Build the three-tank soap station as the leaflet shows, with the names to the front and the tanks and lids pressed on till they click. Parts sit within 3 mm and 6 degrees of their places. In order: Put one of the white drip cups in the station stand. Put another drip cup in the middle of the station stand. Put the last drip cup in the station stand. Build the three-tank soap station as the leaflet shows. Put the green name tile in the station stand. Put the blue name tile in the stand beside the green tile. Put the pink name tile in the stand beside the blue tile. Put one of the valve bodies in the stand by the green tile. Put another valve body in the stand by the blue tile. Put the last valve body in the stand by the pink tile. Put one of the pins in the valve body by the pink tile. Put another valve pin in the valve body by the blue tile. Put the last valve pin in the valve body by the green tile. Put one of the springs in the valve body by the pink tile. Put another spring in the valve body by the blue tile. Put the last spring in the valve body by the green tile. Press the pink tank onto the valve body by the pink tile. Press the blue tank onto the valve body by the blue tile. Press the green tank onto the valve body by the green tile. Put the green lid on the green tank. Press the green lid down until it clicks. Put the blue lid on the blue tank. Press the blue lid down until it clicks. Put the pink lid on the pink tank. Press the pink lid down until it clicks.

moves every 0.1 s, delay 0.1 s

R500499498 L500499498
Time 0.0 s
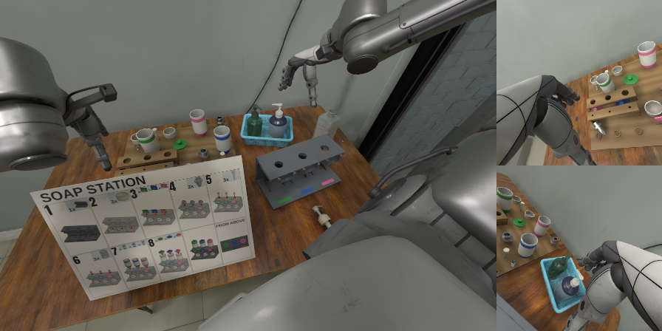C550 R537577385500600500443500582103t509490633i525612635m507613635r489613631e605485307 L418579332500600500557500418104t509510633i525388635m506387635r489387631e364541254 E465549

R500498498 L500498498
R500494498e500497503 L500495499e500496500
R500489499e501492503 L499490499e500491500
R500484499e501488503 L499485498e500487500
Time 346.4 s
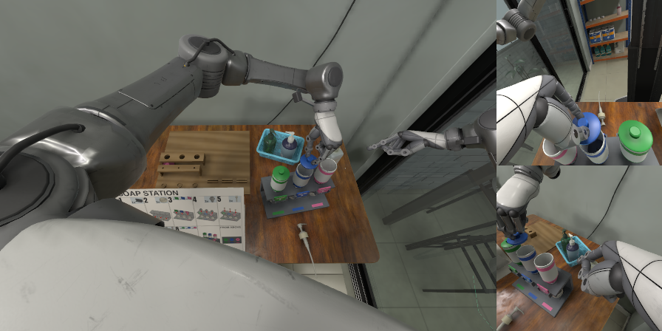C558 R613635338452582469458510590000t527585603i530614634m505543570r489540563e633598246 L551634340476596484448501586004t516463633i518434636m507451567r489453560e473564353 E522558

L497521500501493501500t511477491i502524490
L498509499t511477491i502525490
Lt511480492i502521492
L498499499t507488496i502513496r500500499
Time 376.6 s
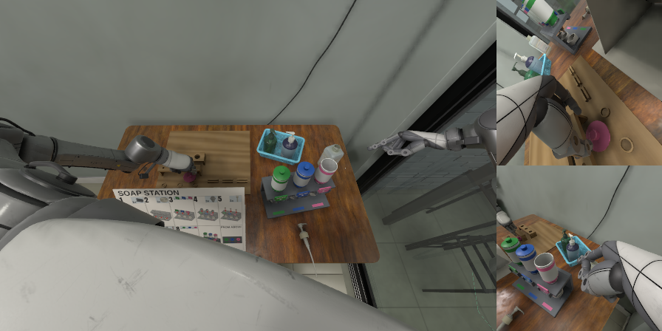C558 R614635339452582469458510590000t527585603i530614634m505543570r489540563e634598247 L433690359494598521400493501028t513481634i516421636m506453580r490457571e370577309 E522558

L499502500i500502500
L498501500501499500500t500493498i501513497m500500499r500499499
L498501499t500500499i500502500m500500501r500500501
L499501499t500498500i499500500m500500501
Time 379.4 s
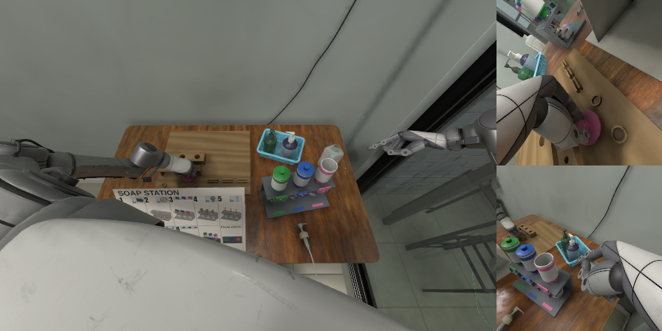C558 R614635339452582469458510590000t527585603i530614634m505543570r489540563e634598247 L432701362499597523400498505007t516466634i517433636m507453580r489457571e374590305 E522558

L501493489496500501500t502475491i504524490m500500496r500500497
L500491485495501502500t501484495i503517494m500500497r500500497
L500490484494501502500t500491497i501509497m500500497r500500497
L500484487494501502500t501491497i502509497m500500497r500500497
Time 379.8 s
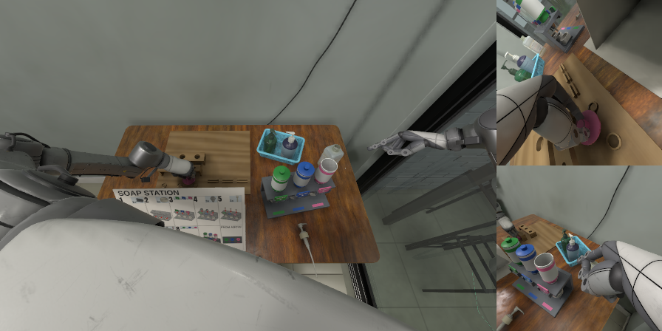C558 R614635339452582469458510590000t527585603i530614634m505543570r489540563e634598247 L432699357497598517400496506004t516465634i517435635m507453576r489457567e373586307 E522558

L501475492496501501500t501487496i502512496m500500497r500499497
L501464495499504500500t501488497i502511497m500500497r500499497
L503455497500508499500t501486496i502513495m500500497r500499497
L513452498500510499500t501484495i502516494m500500497r500499497
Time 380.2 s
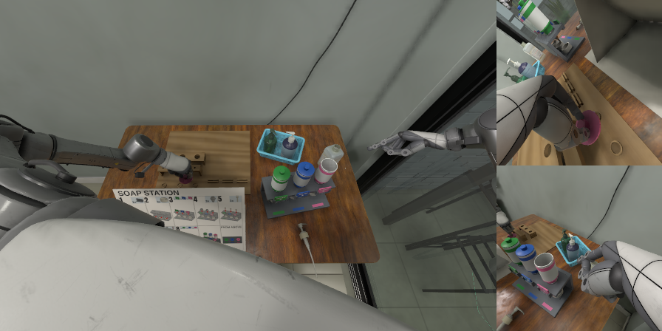C558 R614635339452582469458510590000t527585603i530614634m505543570r489540563e634598247 L432687354496599514401495510005t516465634i517434635m507453572r489456564e370575310 E522558

L525455497500510499500t502482494i503519493m500500497
L537462496500510499500t502479493i504521492m500499497r500499498
L544468496500509499500t502477491i504523490r500498499
L548471496500509499500t502477491
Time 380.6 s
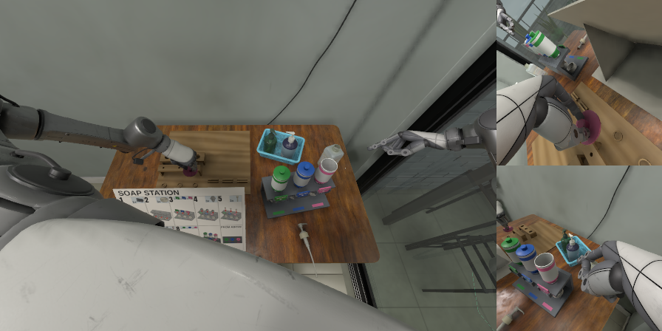C558 R614635339452582469458510590000t527585603i530614634m505543570r489540563e634598247 L444670353499599515403495524004t516464634i518435635m507452569r489454561e370562316 E522558

L548471496500509499500t502477491
L548471495500509499500t502477492
L548471495500509499500t502480493i504520492
L548471495500510499500t501483494i503517494
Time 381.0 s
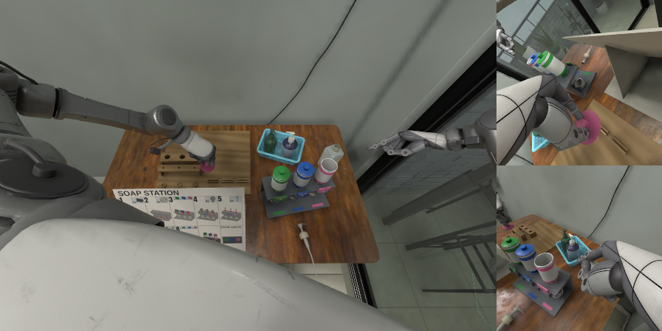C558 R614635338452582469458510590000t527585603i530614634m505543570r489540563e634598247 L464658352502599516407496536004t516464634i517435635m507452568r489453560e377557325 E522558

L548472495500510499500t501481493i503519493
L548472495500509499500t501483494i502517493
L548472495500508499500t501490497i502510497m500500499r500500499
L547473495500509499500t501491498
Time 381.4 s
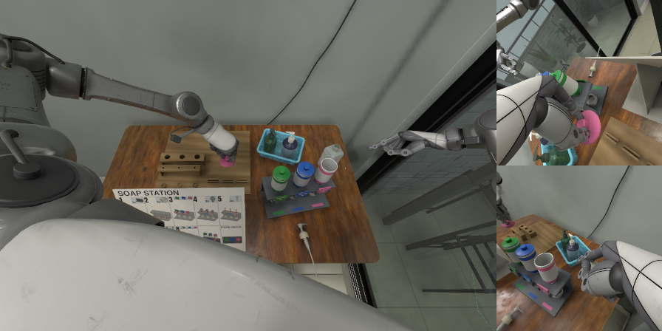C558 R614635338452582469458510590000t527585603i530614634m505543570r489540563e634598246 L484646350505599516413497549005t516464634i517435635m507452568r489453560e388554336 E522558

L548474495501509499500t501491497
L550477495501509499500t500490497i501510497
L551481495500509499500
L552485495500510499500
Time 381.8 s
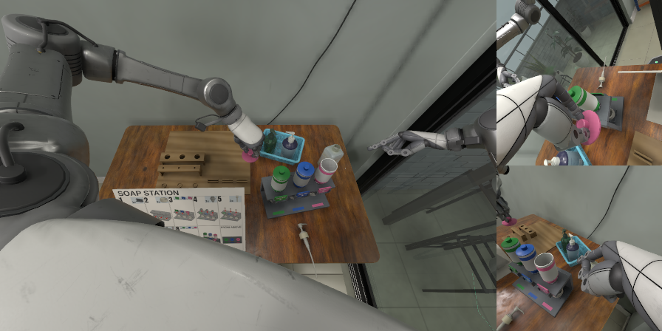C558 R614635338452582469458510590000t527585603i530614634m505543570r489540563e634598246 L505637348508598516420497560005t516465634i517435635m507452567r489453559e403552347 E522558

L552489495501510499500t501489497i502511496m500500501r500500501
L551493495501510498500t501486496i502514495
L551496495501509498500t502484495i503516494
L550498495501509499500t502481494i503518494
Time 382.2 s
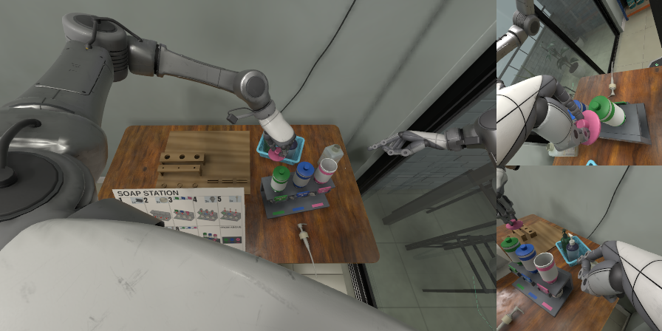C558 R614636338452582469458510590000t527585603i530614634m505543570r489540563e633598246 L527633346512598515430498571005t516465634i517435635m507452568r489453560e423555354 E522558

L549500494501509499500t502479493i504521492
L548500495502509498500t502477491i504523490
L548500495502509498500t502477491
L548500495501509499500t502477491
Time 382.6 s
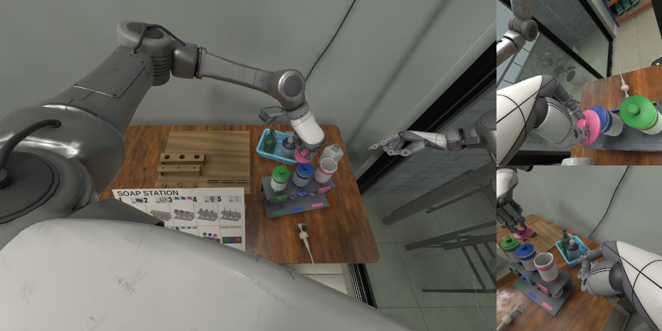C558 R614636338452582469458510590000t527585603i530614634m505543570r489540563e633598246 L549633345515598514440498580004t516464634i519435635m507452568r489453560e444559357 E522558

L547501495501508499500t502477491
L541506496501508498500t503477491
L533512497502507498500t503478491
L519517498t503478491
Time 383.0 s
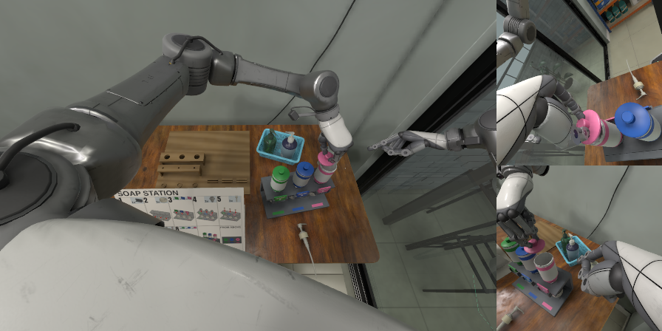C558 R614636338452582469458510590000t527585603i530614634m505543570r489540563e633598246 L568635343518598512451498587004t516464633i519435635m507452568r489453560e465564355 E522558

L506519499t503478492
L498513499t503477492
Lt503480493i501519492
L498499500500500500500t502488497i499512496m500500499
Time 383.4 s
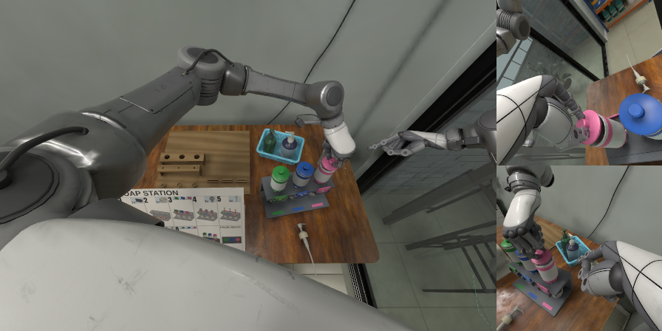C558 R614635338452582469458510590000t527585603i530614634m505543570r489540563e633598246 L572642343519597513452497588004t516464633i519435635m507452568r489453560e472569353 E522558

Lt502491498i499509497
hold
hold
hold
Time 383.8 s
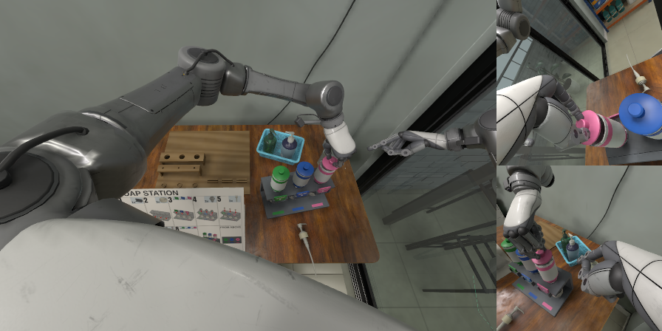C558 R614636338452582469458510590000t527585603i530614634m505543570r489540563e633598246 L572642343518597513452498588006t516465634i517435635m507452567r489453560e472569353 E522558

R497498500 L497499500
R496498500 L496499500
hold
hold
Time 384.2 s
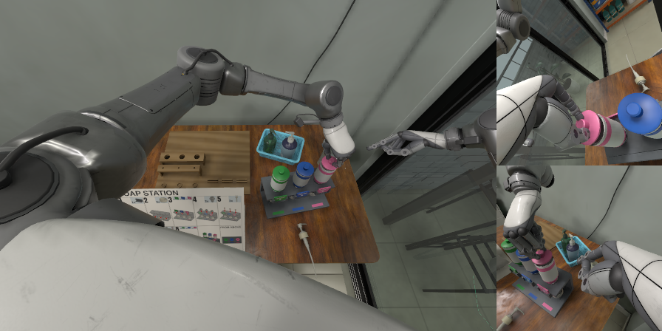C558 R613635338452582469458510590000t527585603i530614634m505543570r489540563e633598246 L571642343519597513452498588006t516465634i517435635m507452567r489453560e471569353 E522558

L498499499
hold
L498500499
L499502500499500499500
L499505500498500499500
L499506500
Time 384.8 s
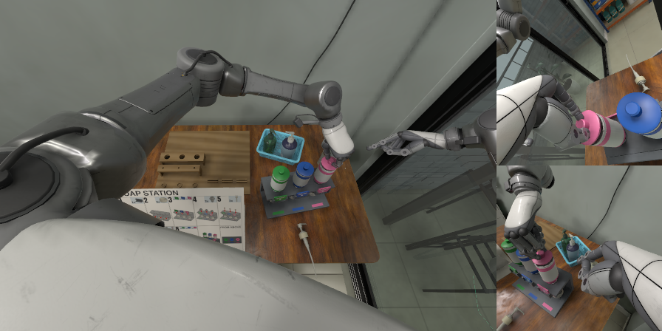C558 R613635338452582469458510590000t527585603i530614634m505543570r489540563e633598246 L571642343519597512452499588006t516465634i517435635m507452567r489453560e471570353 E522558

L499505499
hold
hold
L498499499
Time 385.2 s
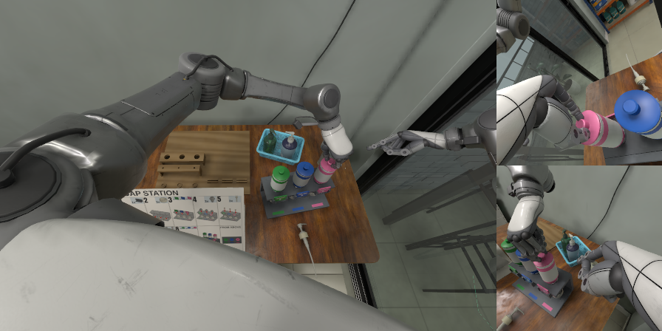C558 R613635338452582469458510590000t527585603i530614634m505543570r489540563e633598246 L571644343519598511452500588006t516465634i517435635m507452567r489453560e471572352 E522558

hold
Lt502493498i501506498
Lt500498500i500501500
Lt500501500i500499500
hold
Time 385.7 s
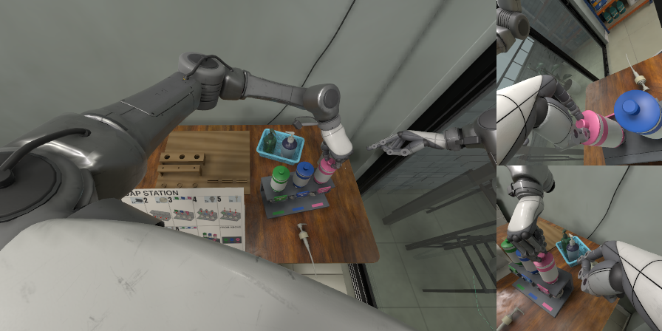C558 R613635338452582469458510590000t527585603i530614634m505543570r489540563e633598246 L571645343519598511452499588006t516465634i517434635m507452567r489453560e471572352 E522558

Lt500501500i500499500
Lt500501500
Lt500504500i500496500
Lt499506500i500493500m500502503r500502504
Li499492500m500501508r500503507
Li500496500m499499508r500503507
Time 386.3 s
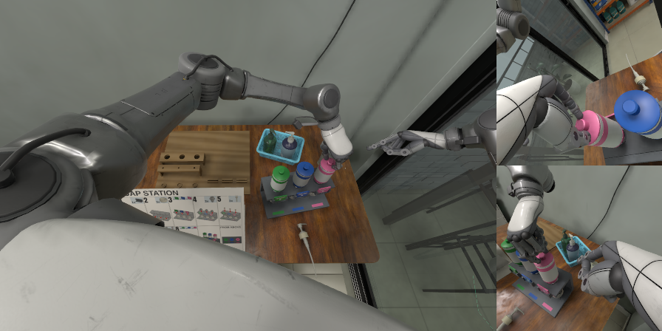C558 R613635338452582469458510590000t527585603i530614634m505543570r489540563e633598246 L571645343519598511452499588014t515471634i517428635m507453569r489454562e471572352 E522558

Li500499500m499499508r500501506
Lm500500502r500501504
L499499499499500501500m500500502r500500503
L499498500497500505500m500500502
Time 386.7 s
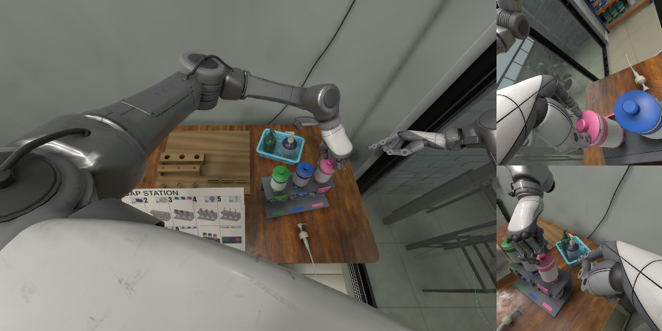C558 R613635338452582469458510590000t527585603i530614634m505543570r489540563e633598246 L571645343519598511452500588018t515473634i517425635m507453576r489457570e471572352 E522558

L500498500495500508500
L502498501494500511500m500500502
L502498501494500511500m500500502
L500499500496500508500
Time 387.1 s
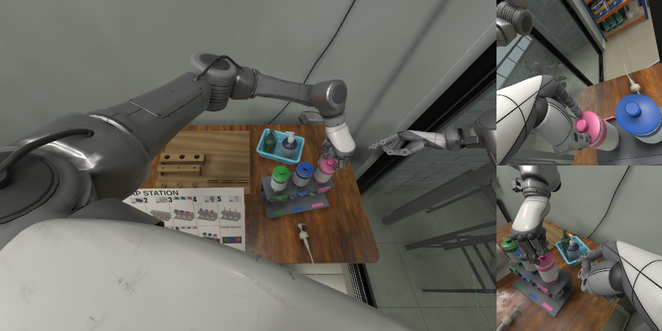C558 R613635338452582469458510590000t527585603i530614634m505543570r489540563e633598246 L572644343506600503452500588018t515473634i517425635m507453579r489456571e478571350 E522558

L499502499498500505500
L498504499
L497506500
L497509500t500499500
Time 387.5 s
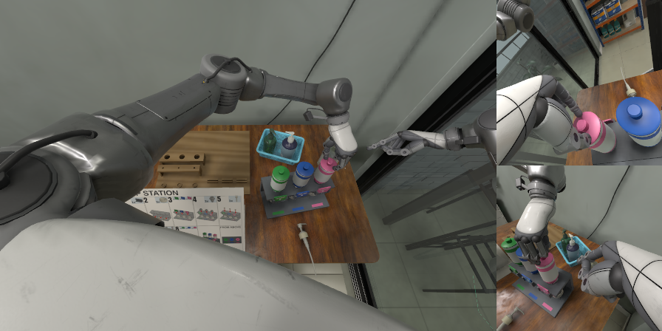C558 R613635338452582469458510590000t527585603i530614634m505543570r489540563e633598246 L572645343500600500452500588018t515473634i517425635m507453580r489456571e484571348 E522558

L498511500t500497500
L498512500t501492498i501506499m500500499r500500499
L498513500t501491498i501507499m500500497r500500497
L498512500t501491498
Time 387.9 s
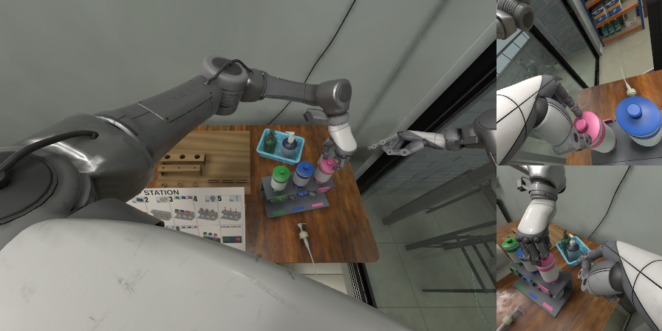C558 R613635339452582469458510590000t527585603i530614634m505543570r489540563e633598247 L572646344500600500452500588019t514474634i516425635m507453580r489456570e485572348 E522558

L498510500t501491499m500500497r500500497
L498505500t501491499m500500497
L498500499t501491499m500500498
L498492499t501491499
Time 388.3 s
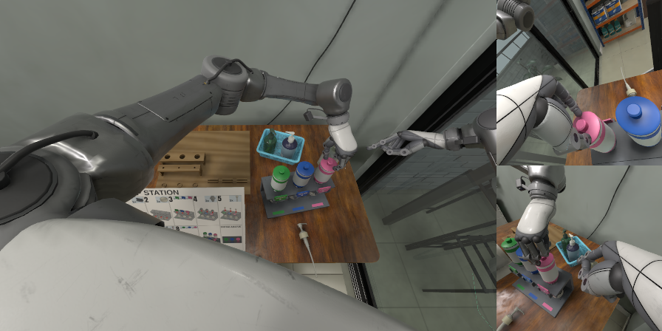C558 R613635339452582469458510590000t527585603i530614634m505543570r489540563e633598247 L572645344500600500452500588019t515474634i517424635m507452575r489456567e485572348 E522558

L498484499t501492499
L498478498t499504501i499497501m500501504r500500504
L497479498t499507501
L498487498
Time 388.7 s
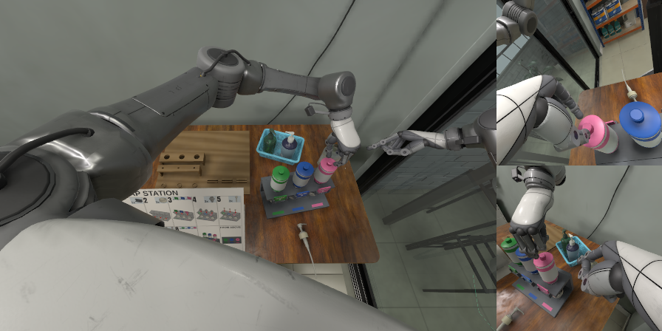C558 R613635338452582469458510590000t527585603i530614634m505543570r489540563e633598246 L572639343500600500452500588011t515469634i517428635m507453577r489456569e482568349 E522558

Lm500499502
hold
hold
hold
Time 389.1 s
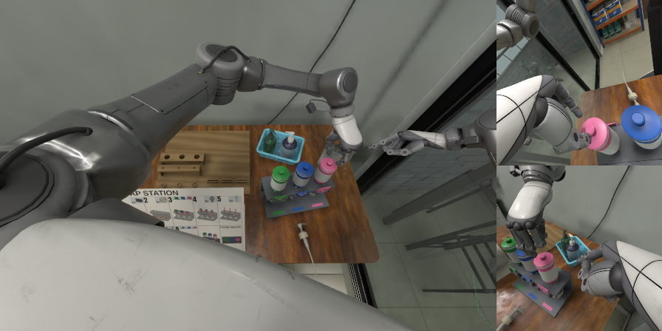C558 R613635338452582469458510590000t527585603i530614634m505543570r489540563e633598246 L572637343500600500452500588017t515473634i516426636m507453580r489456571e482566350 E522558

L496486499
L493472498500499500500t500503500i500497500
L481467496500497500500t499507500i500493500
L467471492500496500500t499510500i500490500
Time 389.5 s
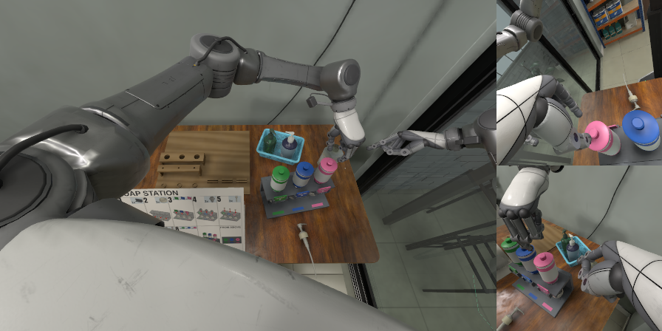C558 R613635338452582469458510590000t527585603i530614634m505543570r489540563e633598246 L570630343500600501451500587019t514474634i516424636m507453580r489456571e480563352 E522558

L454478491499494500500t498511500i500489500
L447485490499493500500t499508500i500492500
L445489489499493500500
L447489489499493500500
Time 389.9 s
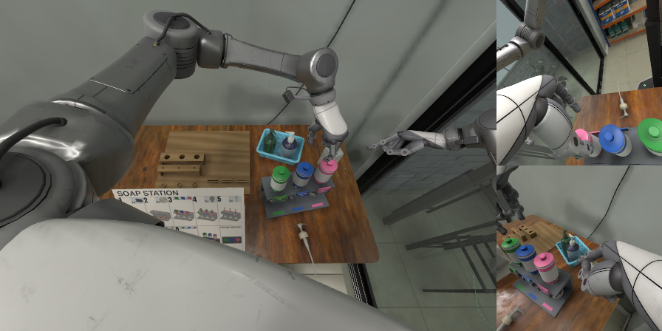C558 R613635338452582469458510590000t527585603i530614634m505543570r489540563e633598246 L551621339501600501444499583037t513486634i516412636m507453580r489456571e460555358 E522558

L457491490499494501500
L469494493499496501500
L483497496
hold
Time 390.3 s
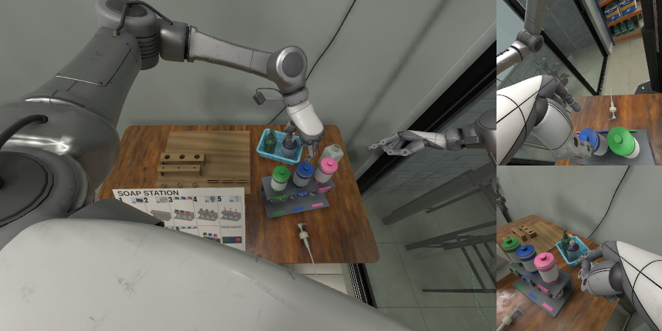C558 R613635338452582469458510590000t527585603i530614634m505543570r489540563e633598246 L536618336501600501438500578038t512486634i516412636m507453580r489456571e441550358 E522558

L499500499
hold
hold
hold
hold
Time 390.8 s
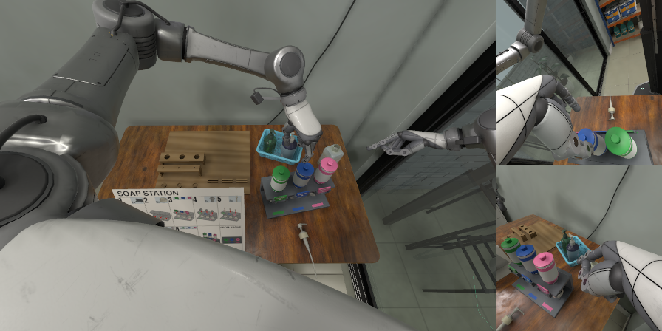C558 R613635338452582469458510590000t527585603i530614634m505543570r489540563e633598246 L535618336500600500438500578038t512486634i516412636m507453580r489456571e439550358 E522558

R499499498 L499500498
hold
R499499499
hold
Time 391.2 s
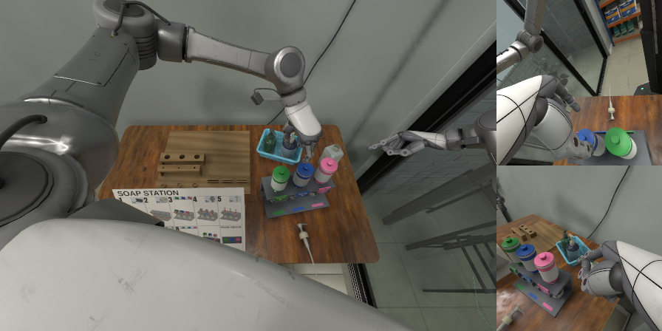C558 R613635338452582469458510590000t527585603i530614634m505543570r489540563e633598246 L535618336500600500438500578038t512486634i516412636m507453580r489456571e439550358 E522558

hold
hold
hold
hold
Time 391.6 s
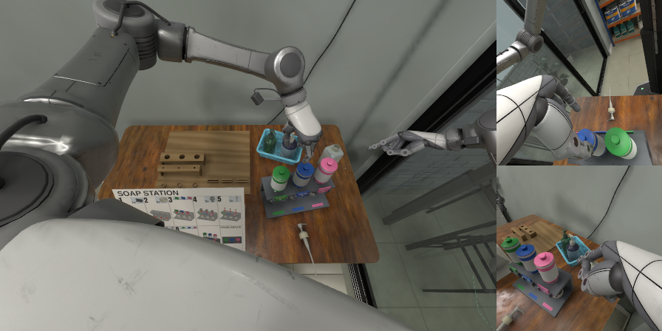C558 R613635338452582469458510590000t527585603i530614634m505543570r489540563e633598246 L535618336500600500438500578038t512486634i516412636m507453580r489456571e439550358 E522558

hold
hold
hold
hold
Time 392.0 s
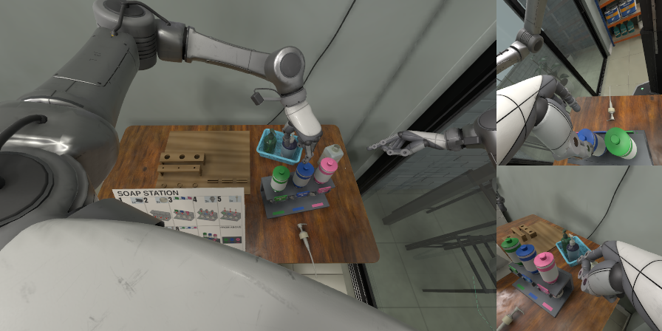C558 R613635338452582469458510590000t527585603i530614634m505543570r489540563e633598246 L535618336500600500438500578038t512486634i516412636m507453580r489456571e439550358 E522558

done
